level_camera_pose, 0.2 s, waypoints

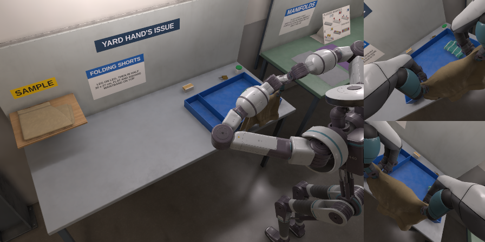R 666 1233 1414, 8 99 -10, -63 13 77, 3, tips 19 46 153, 25 69 154, 6 70 154. L 516 1231 1315, 8 99 -11, 52 -14 -84, 4, tips 23 -47 152, 31 -71 154, 6 -72 153. Base. Camera 2328, 2 73 68, 100 -2 0
R667808604508599490437513577003t500500500i500500500m500500500 L629808579508599489552486416004t500500500i500500500m500500500 B500500500

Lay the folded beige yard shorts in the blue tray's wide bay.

R665811606508599489437514577000t506533486i504478491m501491496 L627811581508599488552486416000t503471488i498520491m501509496
